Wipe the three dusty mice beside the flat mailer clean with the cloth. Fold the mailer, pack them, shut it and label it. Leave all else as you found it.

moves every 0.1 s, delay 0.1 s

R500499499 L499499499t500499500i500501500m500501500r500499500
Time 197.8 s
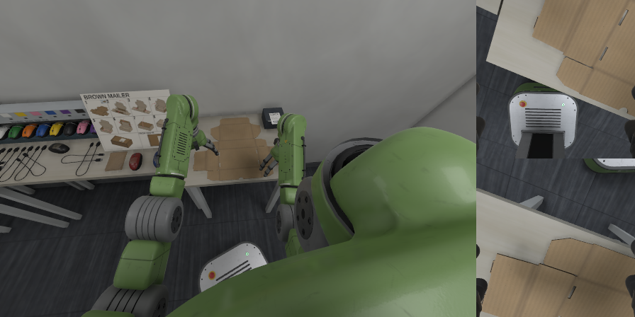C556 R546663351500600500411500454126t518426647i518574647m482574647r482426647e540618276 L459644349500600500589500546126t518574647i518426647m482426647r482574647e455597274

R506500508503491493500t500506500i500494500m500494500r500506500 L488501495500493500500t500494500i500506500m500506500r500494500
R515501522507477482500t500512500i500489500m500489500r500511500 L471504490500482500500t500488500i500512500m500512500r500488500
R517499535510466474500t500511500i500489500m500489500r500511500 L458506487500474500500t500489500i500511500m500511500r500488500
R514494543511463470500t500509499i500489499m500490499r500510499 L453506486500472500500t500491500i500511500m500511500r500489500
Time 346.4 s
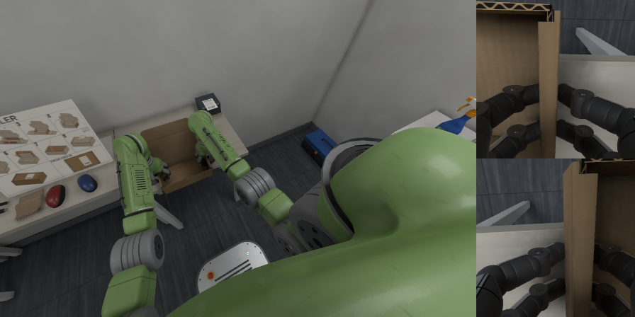C556 R466669362498600500410498456005t518503642i518523643m482524644r482504644e514614301 L414666336496599509411500455003t518506643i518487643m482486643r482506644e440620259

Lr500471483
Lt500486493i500515494m500518492r500475486
L503501501t500490495i500509496m500513495r500481490
L502503501499500499500t500493497i500505498m500508497r500485493
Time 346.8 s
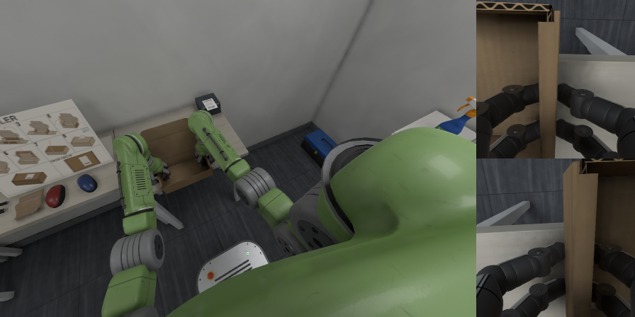C556 R466669362498600500410498456005t518503642i518523643m482524644r482504644e513614301 L413666336496599509411500455004t518506644i518486643m482486644r482506645e440620259

L502506501498500498500t500495498i500502499m500505498r500488494
L502508501497500497500t500497499i500501500m500503499r500490496
L503511501495501497500t500498499i500499501m500502500r500492497
L503514501495501497500i500499501m500502500r500494498
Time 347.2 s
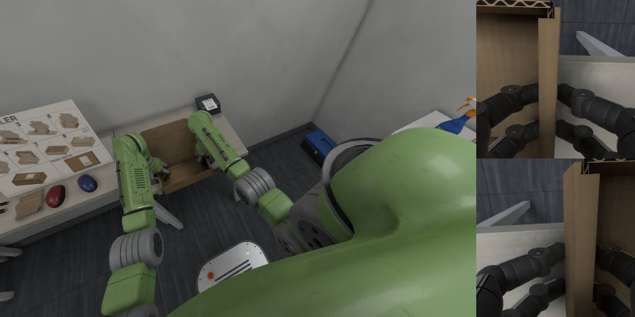C556 R465669362498600501410498457005t518503642i518523643m482524644r482504644e513614301 L413667337498600506411501455006t518506644i518484644m482484644r482506644e438619262

L503514501495500497500t500499500i500498501m500501500r500494498
L503512501496500498500r500494498
Li500497501m500499500r500495498
Lt500499499i500499501m500500501r500494498
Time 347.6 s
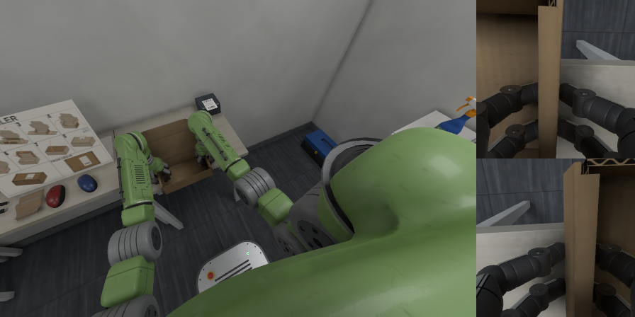C556 R465669362498600501410498457005t518503642i518523643m482524644r482504644e513614301 L413669337500600501411501455008t518508645i518484643m482485644r482507645e437618264

Li500498501m500500501
Lm500499501
Lt500497499i500500501m500501500r500492497
R501506498500500499500t500506497i500488498m500486497r500517490 L502506500499500499500t500493497i500506499m500507498r500486493
R500503500 L502503502500500499500t500491496i500508498m500510497r500483492
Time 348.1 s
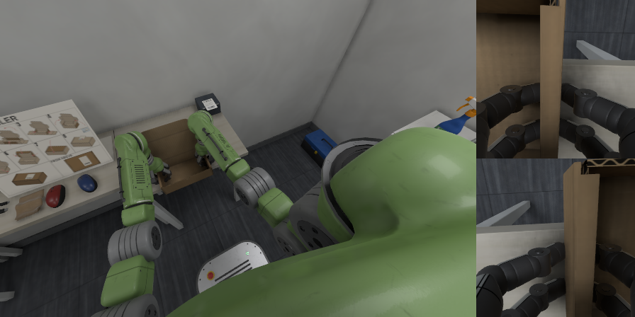C556 R465669362498600501410498457005t518503642i518523643m482524644r482504644e513614301 L413669337501600502411501455008t518508645i518485643m482485643r482507645e437618264

R498503504i500489498m500487497r500516491 L500502506
R495503510 L497502511
R490503517t500506497i500490498m500488497 L493502518
R487503523500499500500 L490502523i500508497m500510496
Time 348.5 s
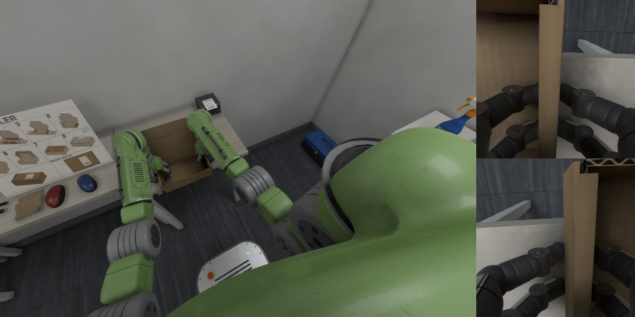C556 R464669365498600500410499457005t518502643i518523644m482523644r482503645e511612304 L412669340501600502411502454005t518507644i518486643m482486643r482506645e435616268

R485503526m500489497 L488502527
R485503527 L488502527
R486503524 L489502524500499500500
R488503520501499500500 L492502519
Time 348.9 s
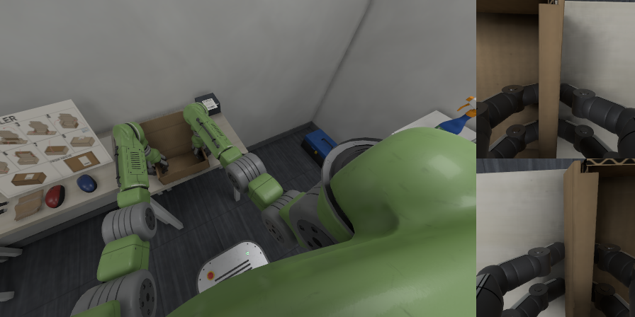C556 R459669375499600500410499456005t518502643i518523644m482523644r482503645e504606314 L407669350501600501411502454005t518507644i518486643m482486643r482506645e431610278

R493503511 L496502511
R497503503
L501502500
hold
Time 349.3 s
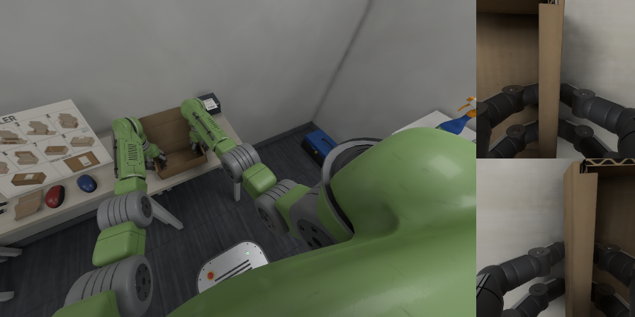C556 R457669379499600500410499456005t518502643i518523644m482523644r482503645e503605316 L405669354501600502411502454005t518507644i518486643m482486643r482506645e430608280

Rt500504497i500493498m500492498r500512493 Lt500494498i500506499m500508498r500488495
Rt500501499i500497499m500497499r500504498 Lt500498499i500502499m500503499r500496498
Rt500499500i500501500m500501500r500499500 Lt500501500i500499500m500499500r500501500
Rt500499500r500499500 Lt500501500m500499500r500501500
Rt500498500i500502500m500502500r500499499 Lt500502500i500498500m500498500r500501500
Rt500498500i500503501m500503501r500498500 Lt500502500i500497501m500497501r500502500
Rt500492501i500508502m500508501r500493500 Lt500508500i500492501m500492501r500508500
Rt500479502i500518503m500517502r500478501 Lt500518501i500481503m500481503r500520501
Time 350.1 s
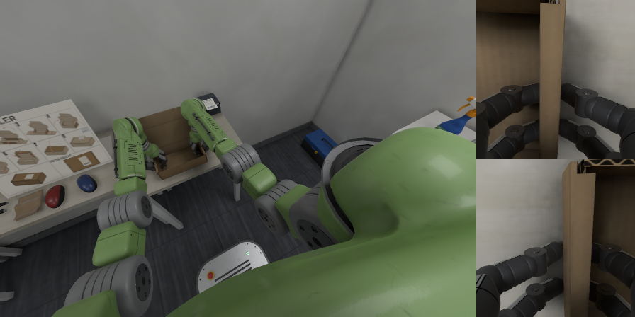C556 R456669379498600501410499455009t518499643i518523643m482524644r482500645e503605316 L405669354501600502411502454010t518510645i518485643m482485643r482509645e430608280

Rt500474502i500528502m500527502r500471501 Lt500521501i500471503m500471503r500523501
Rt500475502i500536501m500534500r500471501 Lt500522501i500463502m500464502r500523501
Rt500479501i500541497m500537497r500476500 L502503499t500519501i500459499m500461499r500520501
Rt500482501i500539495m500533495r500481501 Li500465497m500466497r500514500
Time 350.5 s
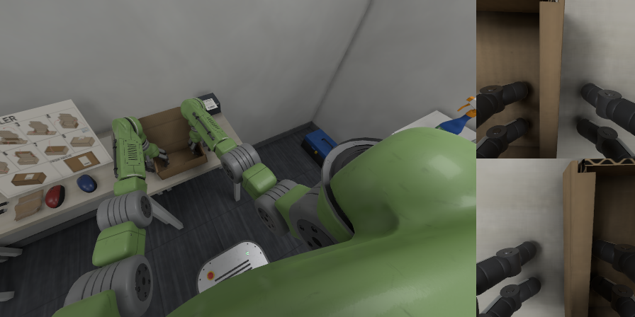C556 R456669379498600501411499455062t518470646i518547646m482553646r482470646e503605316 L404669354501600502411502454063t518535646i518457646m482456646r482534647e430608280

Ri500530493m500506500r500488500 Li500475496m500480497
Rt500492500i500501500m500490502r500491500 Li500505501m500507501r500509500
Ri500483505r500494501 Li500514503r500506501
Rt500498500i500498504m500486502r500497500 Li500520504m500519503
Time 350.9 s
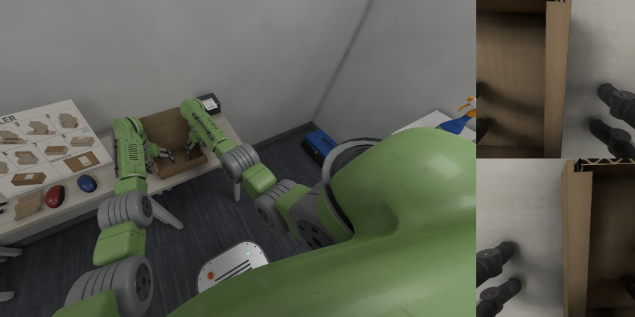C556 R456669379499600501410499455103t518457646i518576642m482565645r482457646e503605316 L405669354501600502411502454093t518544646i518434644m482437645r482542646e430608280

Rt500497500i500499503m500484501 Li500517502m500515501
Rt500495500i500496501m500484501 Lt500495500i500519502m500518502r500486499
Rt500499500i500486501m500486501 Lt500480497i500537497m500534497r500465492
Rt500497500i500487500m500492501 Lt500466491i500554487m500551486r500450481
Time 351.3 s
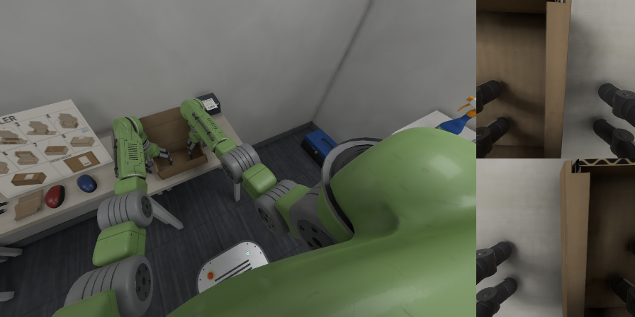C556 R456669379498600501411499455100t518453646i518568646m482555645r482455646e503605316 L405669354502600502411503454075t518541647i518450647m482454647r482537646e430608280

Ri500487500m500492501 Lt500508500i500499500m500495500r500515501
Ri500486500 Li500478503
Ri500486501m500493501 Li500467505m500465505r500540508
Rt500501500i500493501m500494501 Lt500508501i500474501m500474501r500517501
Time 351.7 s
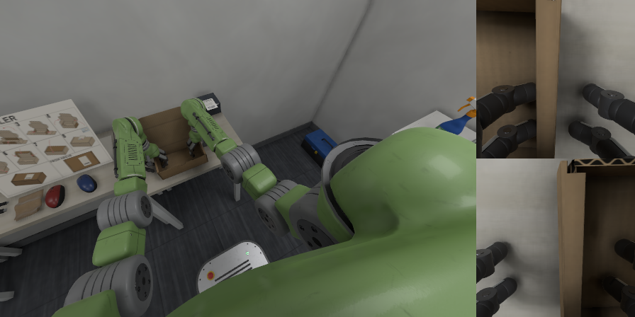C556 R456669379497600501411498455088t518451646i518555646m482550646r482455646e503605316 L405669354502600502411502454058t518541646i518467646m482465646r482536646e430607280

Rt500502500i500493501 Li500480500m500482499r500505500
Rt500503500i500494500 Lr500499500
Rt500503500 Lm500497500
Ri500494500 Li500495500m500507501
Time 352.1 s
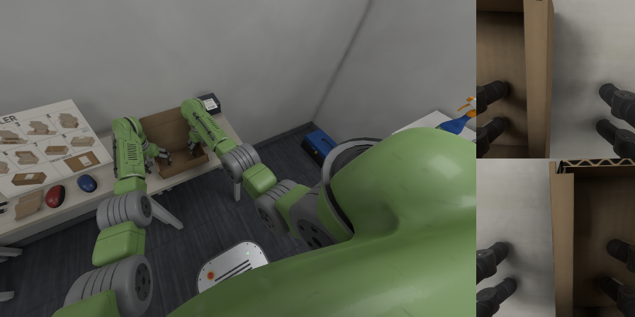C556 R456669379497600500411498455081t518453646i518551646m482547646r482455646e503605316 L405669354502600502411502454082t518545647i518447646m482444646r482547646e430608280

Rt500506500i500488501m500487500r500512500 Li500498501m500510501r500498500
Rt500514499i500476499m500475497r500523497 Li500500501m500509500
Rt500518498i500470497m500470496r500526496 Li500502501m500509500r500497500
Rt500494501i500500501m500508501r500489501 Li500504501m500508500
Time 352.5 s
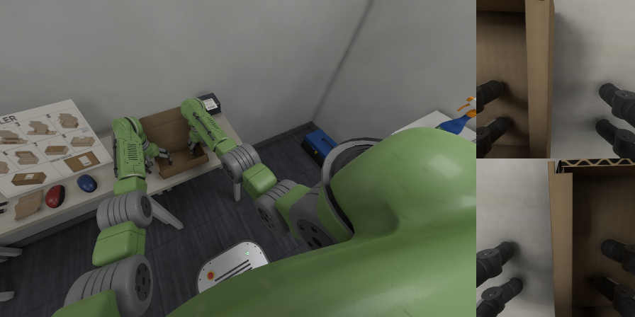C556 R456669379497600500411498455061t518464646i518541646m482532645r482470645e503605316 L405669354502600502411503454082t518545647i518447646m482451646r482546646e430608280

Rt500488501i500510501 Li500505501
Ri500517502m500519502r500480502 Li500506501
Ri500516501m500514500 Li500507500
Ri500514501m500512500 Li500507500r500501500
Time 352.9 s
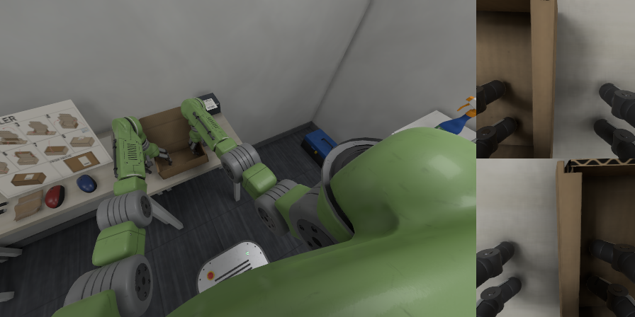C556 R456668379498600501411498455068t518456647i518539646m482540646r482456647e503605316 L405669354502600502411503454080t518545647i518449647m482457646r482544646e430607280

Ri500514501m500509500 Li500508500m500501501
Rm500503500 Li500507501
Rm500498500 Li500506501m500499501
Rm500496500 Li500505501
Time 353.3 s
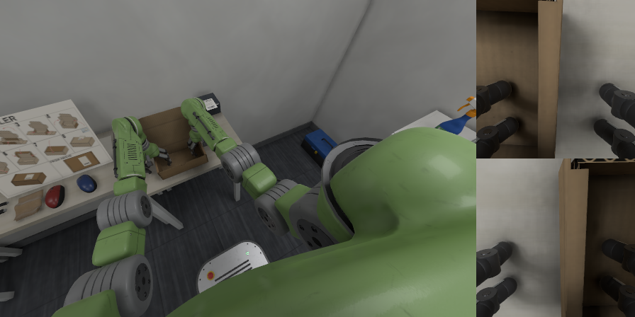C556 R456669379498600500411498455079t518455647i518550646m482549646r482455647e503604316 L405669354502600502411503454075t518545647i518455646m482458647r482545646e430608280

Ri500503500 Lm500498500
Ri500501501
R500502498i500500501m500498500 L500502498m500497500
R500491498i500499501 L500490498m500497500
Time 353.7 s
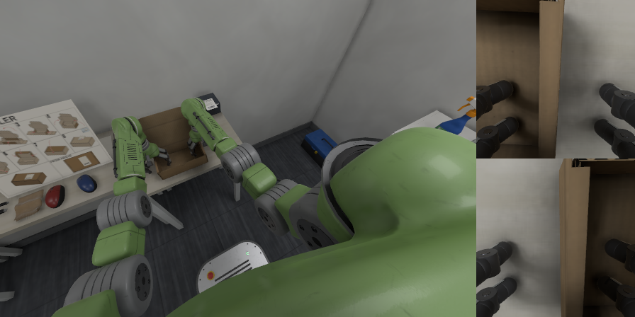C556 R456668379498600500411498455079t518455647i518550647m482546646r482455647e503604316 L405669354502600502411503454075t518545647i518455647m482457647r482545646e430607280

R500477499i500498501 L500476498
R500465499i500496500 L500464499i500500499
R501463497i500496499 L501462497i500497499
R502464497i500496499 L501462496500499500500
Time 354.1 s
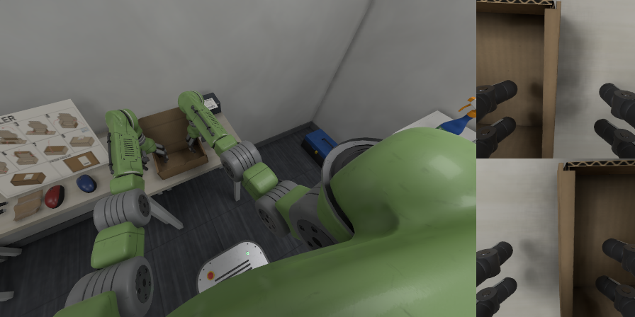C556 R457657378498600501410499455076t518455647i518547647m482545646r482455647e503600315 L405657353501600502411502454072t518545647i518458647m482455647r482545646e431603279

R505465497 L499465492500495500500
R519473492501499500500 L496474480501485500500
R535482485502499501500 L494485466501474500500
R546490479502499501500 L494493458501468499500
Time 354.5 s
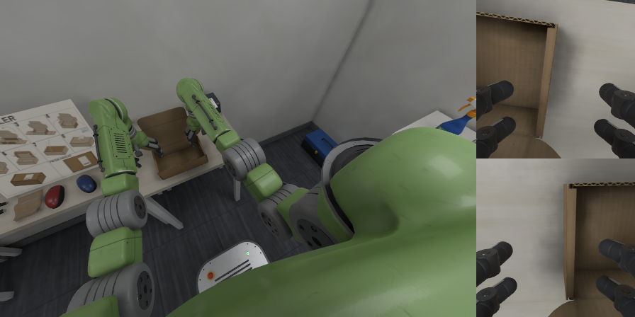C556 R464646375498600503411499455074t518455647i518545646m482545646r482455647e509598310 L404646346501600504422503437074t518545647i518456646m482455647r482545646e431603273

R551494477502499500500 L494496456501467499500
R552498478502498500500 L493498456501467499500
R552499478502498500500e530517471 L493499457501467499500e505509467
R552499478502498500500e528518471 L492500458501466499500e507504466
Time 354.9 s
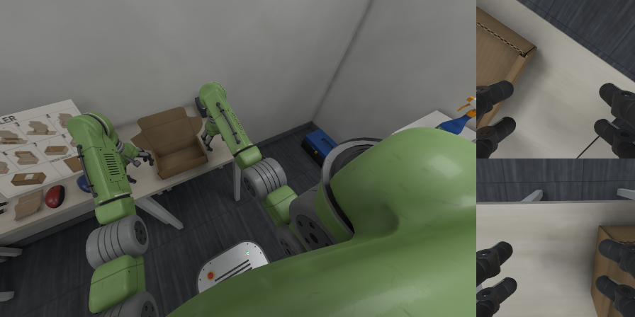C556 R484644367496600507412500453074t518455647i518545646m482545646r482455647e522604298 L401645329500600507459506409074t518545647i518456646m482455647r482545646e432609260

R549498479e524519474 L492499457501466499500e508502467
R532499486500499499500e514512485 L493499457501467499500
Re504504495 L494499460501469500500e509503471
L495500474500480500500e507500482
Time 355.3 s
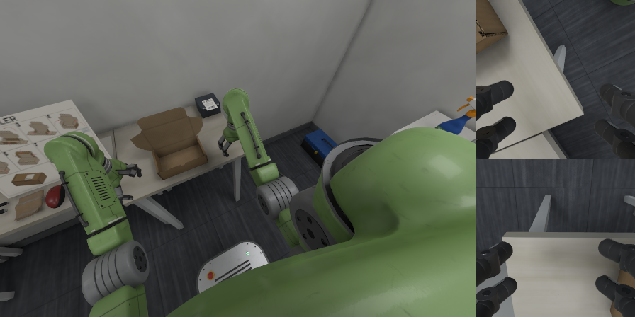C556 R497644362496600508413501451074t518455647i518545646m482545646r482455647e528609291 L397644313497600509504509401074t518545647i518456646m482455647r482545646e436611246

L498501490499492500500e502499495
R500501499500500500500 Le500499502
L501500500
hold
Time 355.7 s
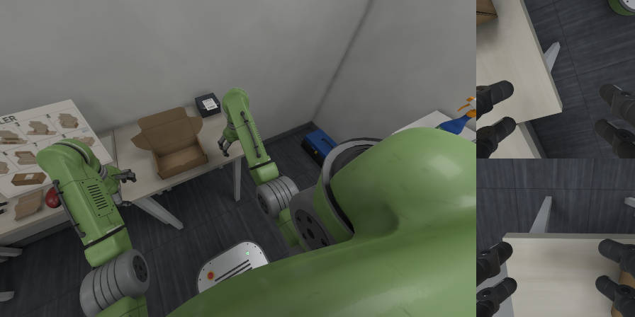C556 R497644362496600508413501451074t518455647i518545646m482545646r482455647e528609291 L397644310496600508511508401074t518545647i518456646m482455647r482545646e437611244

R501499499
hold
L500500498
L500500497
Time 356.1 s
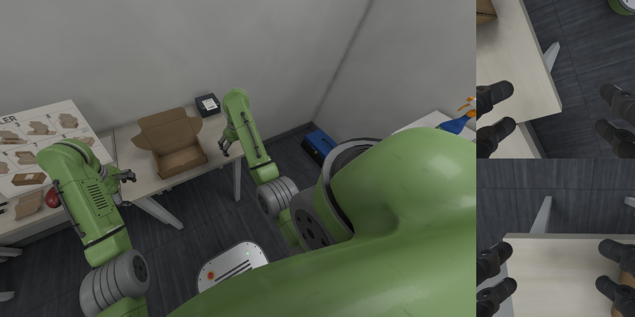C556 R497644362496600508413501451074t518455647i518545646m482545646r482455647e528609291 L397644310496600508511508401074t518545647i518456646m482455647r482545646e437611244

hold
hold
hold
B500501500
B501504500
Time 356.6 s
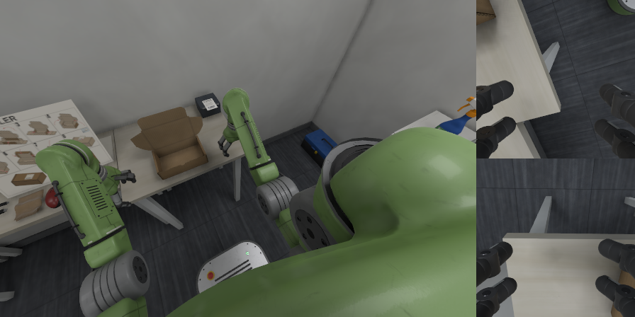C556 R497644362496600508413501451074t518455647i518545646m482545646r482455647e528609291 L397644309496600508511508401074t518545647i518456646m482455647r482545646e437611244

B502510500
B504516500
B505522500
B506528501
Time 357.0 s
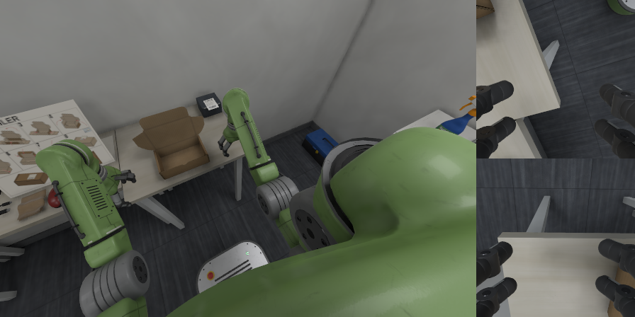C556 R497644362496600508413500451074t518455647i518545646m482545646r482455647e526609291 L396644309496600508511508401074t518545647i518456646m482455647r482545646e435611243

B507534501
B508539500
B509543500
B510547501
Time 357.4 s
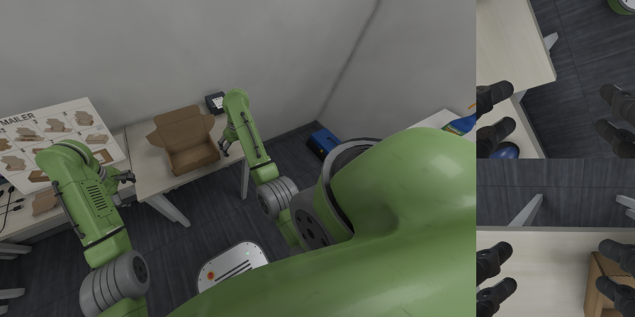C556 R497644362496600508413500451074t518455647i518545646m482545646r482455647e525609290 L397644309496600508511508401074t518545647i518456646m482455647r482545646e434611243

B511552501
B512557501
B513560500
B513563501
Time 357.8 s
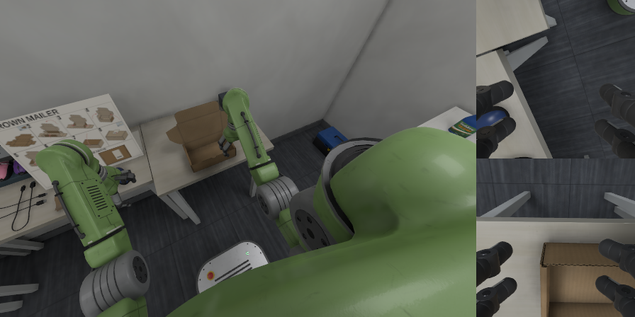C556 R497644362496600508413500451074t518455647i518545646m482545646r482455647e524609290 L397644309496600508511508401074t518545647i518456646m482455647r482545646e433611243

B514566501
L500499499 B514569501
B515571500
B515573501
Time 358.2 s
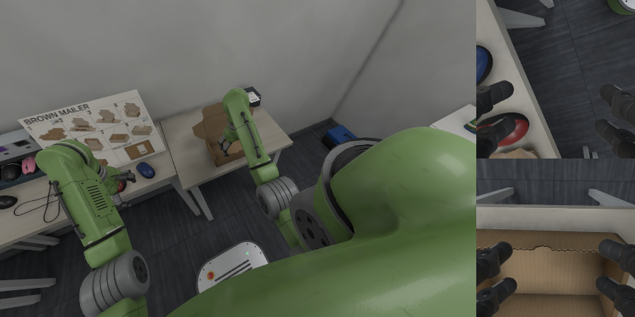C556 R497644362496600508413501451074t518455647i518545646m482545646r482455647e524609290 L397644309496600508511508401074t518545647i518456646m482455647r482545646e433611243

B516574501
B516575501
B516575501
B516575501
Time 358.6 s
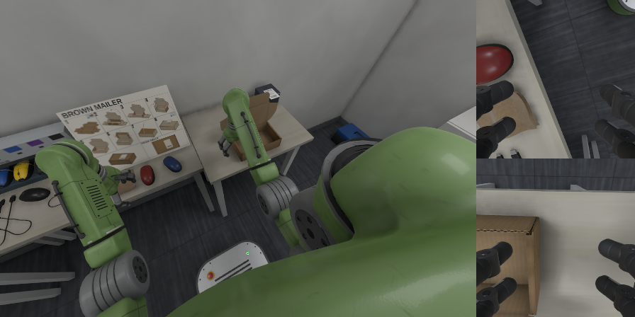C556 R497644362496600508413501451074t518455647i518545646m482545646r482455647e524609290 L397644309496600508511508401074t518545647i518456646m482455647r482545646e433611243

B516574501
B515573501
B515571501
B514569501
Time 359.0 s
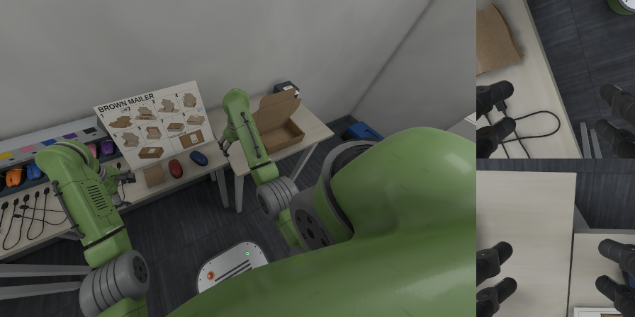C556 R497644362496600508413501451074t518455647i518545646m482545646r482455647e525609290 L397644309496600508511508401074t518545647i518456646m482455647r482545646e434611243

B514567501
B513564501
B513561500
B512556500
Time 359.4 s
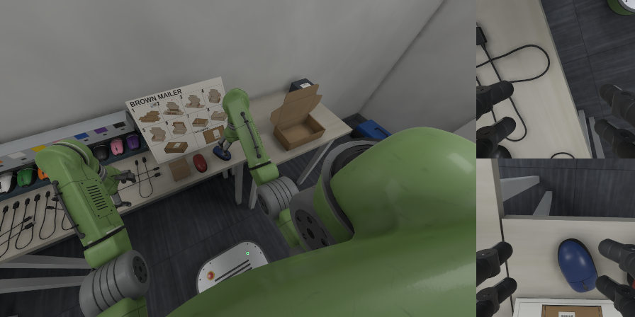C556 R497644362496600508413501451074t518455647i518545646m482545646r482455647e526609290 L397644309497600508511508401074t518545647i518456646m482455647r482545646e434611243

B511553501
B510548501
B510544501
B509539500
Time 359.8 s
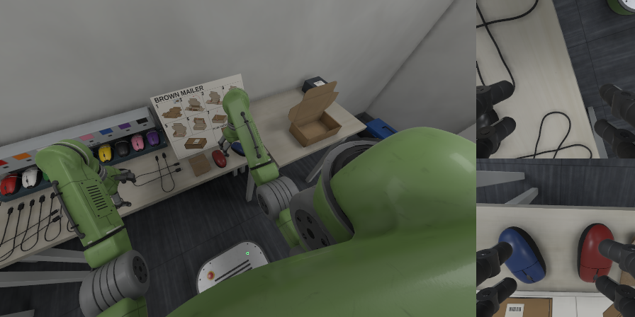C556 R497644362497600508413501451074t518455647i518545646m482545646r482455647e527609291 L397644309497600508511508401074t518545647i518456646m482455647r482545646e435611243

B507534500
B505528500
B505522501
B504517501
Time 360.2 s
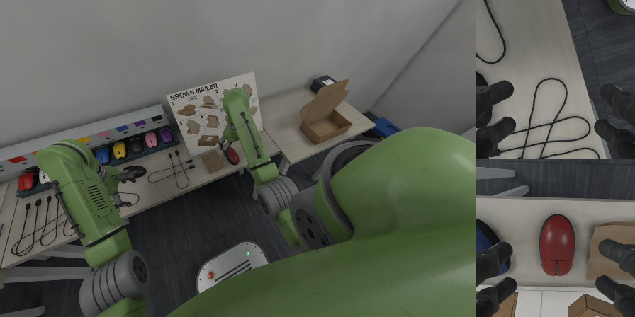C556 R498644362497600508413501451074t518455647i518545646m482545646r482455647e528609291 L397644309497600508511508401074t518545647i518456646m482455647r482545646e437611244

B502511500
hold
hold
hold
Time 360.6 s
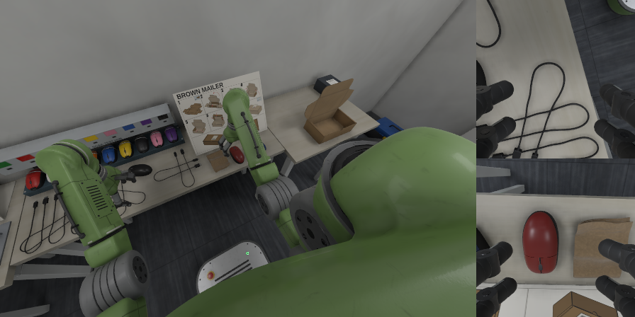C556 R498644362497600508413501451074t518455647i518545646m482545646r482455647e529609291 L397644309497600508511508401074t518545647i518456646m482455647r482545646e438611244

hold
hold
hold
hold
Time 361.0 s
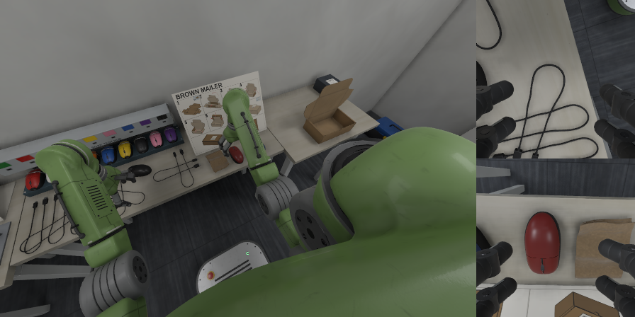C556 R497644362496600508413501451074t518455647i518545646m482545646r482455647e528609291 L397644309496600508511508401074t518545647i518456646m482455647r482545646e437611244

hold
hold
R503511507498501499500 L494506519499501500500
R505523515496502498500 L488513540498502499500
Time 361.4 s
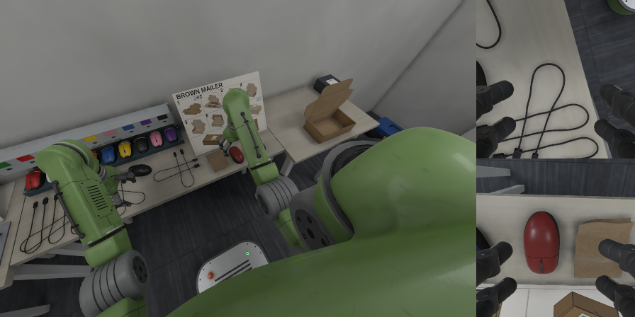C556 R497644362496600508413501451074t518455647i518545646m482545646r482455647e528610292 L397644310496600508511508401074t518545647i518456646m482455647r482545646e436611246

R505528519495503498500 L484516552497503499500
R504526517496503498500 L483516553497502499500
R503522511498502499500 L484515551498502499500
R503518505499501500500 L485514548499502499500e481479543
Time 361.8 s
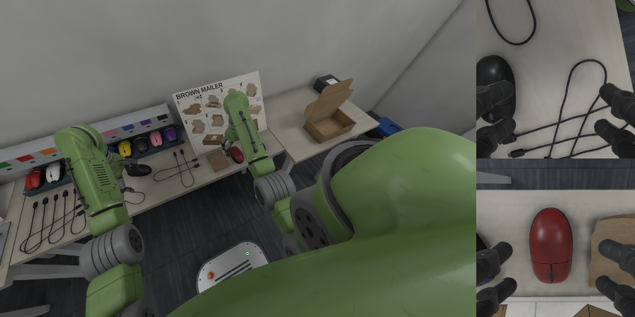C556 R499655368500600501411500455074t518455647i518545646m482545646r482455647e527612298 L390651330499600502508502400074t518545647i518456646m482455647r482545646e427608265

R503514501 L488515540499502500500
R501513499500500500500 L491517531500502500500
R500514499 L495520518
R500514499 L497521508
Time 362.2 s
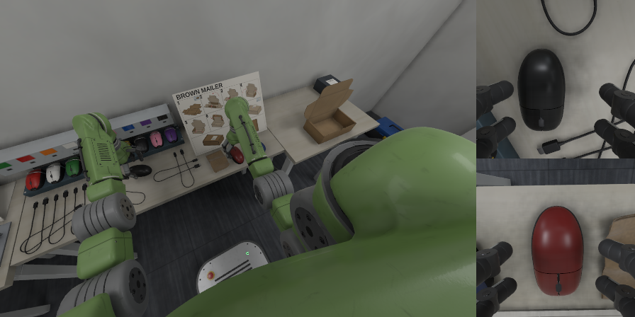C556 R500662370500600500411500455074t518455647i518545646m482545646r482455647e527615299 L385659345500600499505499400074t518545647i518456646m482455647r482545646e421602278

R500513499 L499522501
R501512499 L500520499
R501507499 L501513498
hold
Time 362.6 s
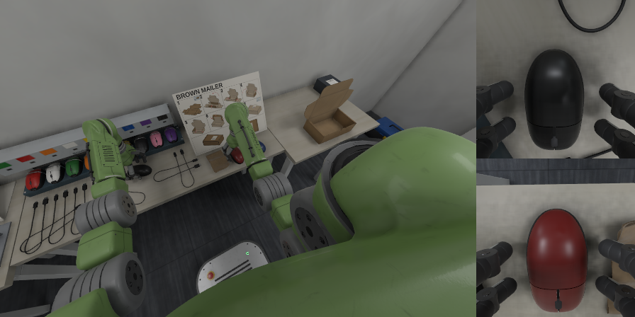C556 R500668370500600500411500455074t518455647i518545646m482545646r482455647e527618298 L385668346500600500505500400074t518545647i518456646m482455647r482545646e421605278

R500500499
hold
hold
hold
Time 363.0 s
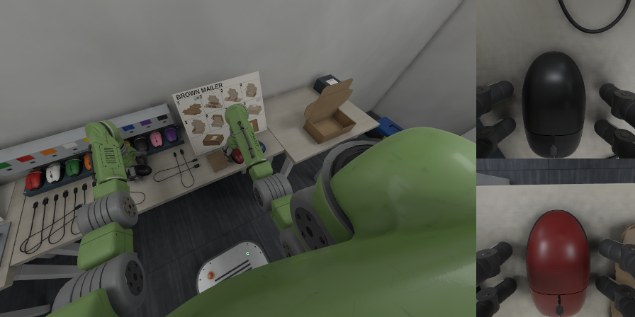C556 R500668370500600500411500455074t518455647i518545646m482545646r482455647e527618298 L385668346500600500505500400074t518545647i518456646m482455647r482545646e421606278

L500498499
R501499499
hold
L500499499
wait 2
Rt500505500i500494500m500494500r500506500 Lt500495500i500506500m500506500r500494500
Rt500511500i500488500m500489500r500511500 Lt500489500i500512500m500511500r500489500
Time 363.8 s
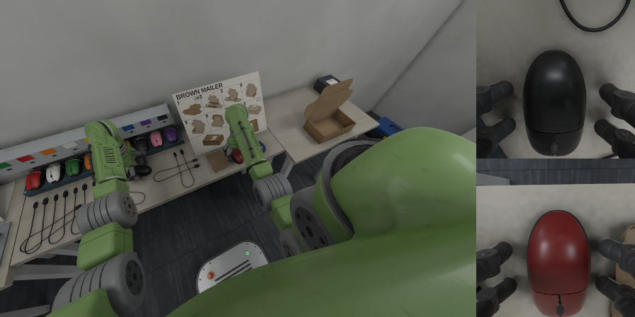C556 R500668370500600500411500455074t518455647i518545646m482545646r482455647e527618298 L385668347500600500505500400074t518545647i518456646m482455647r482545646e421605278

Rt500512500i500488500m500488500r500512500 Lt500488500i500512500m500512500r500488500
Rt500503500i500495500m500495500r500505500 Lt500499500i500502500m500502500r500498500
Rt500515497i500478495m500478495r500522495 Lt500490498i500515497m500515497r500485497
Rt500527492i500463487m500462487r500537487 Lt500478493i500532490m500532490r500468490
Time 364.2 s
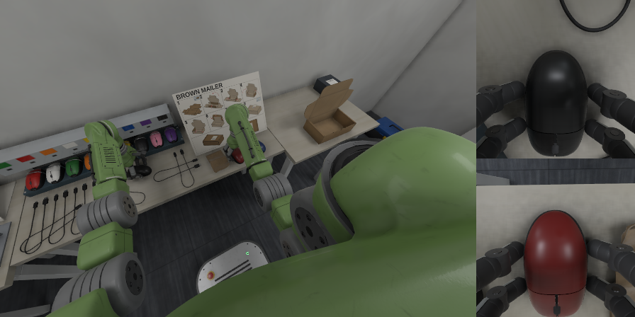C556 R500668370500600500411500455053t518466647i518534646m482534646r482466647e527618298 L385668347500600500505500400055t518536647i518465646m482465647r482535646e421605278

Rt500530489i500459483m500458483r500542482 Lt500466487i500545480m500545480r500454480
Rt500526491i500464486m500463486r500538485 Lt500469489i500543481m500543481r500456481
Rt500522493i500469489m500468489r500532489 Lt500473491i500538485m500538485r500461485
Rt500519494i500472491m500472491r500528491 Lt500477493i500534488m500534488r500466488
Rt500517496i500475493m500474493r500525493 Lt500479494i500531490m500531490r500469490
Rt500516496i500477494m500476494r500524494 Lt500481495i500529491m500528491r500471491
Rt500515496m500477494r500523494 Lt500482496i500527492m500527492r500473492
Ri500478494 Li500526492m500526492r500474492
Rm500478494r500522494 Lt500483496i500526493m500525493
